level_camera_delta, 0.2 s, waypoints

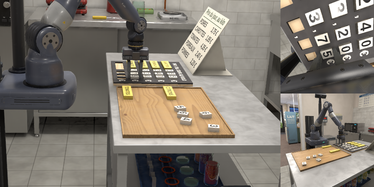R -2 562 1954, 0 100 0, 100 0 8, 36. Base. Camera 594, 1 31 95, 100 -4 0

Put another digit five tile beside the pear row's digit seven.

R500500500500500500510 B500500500
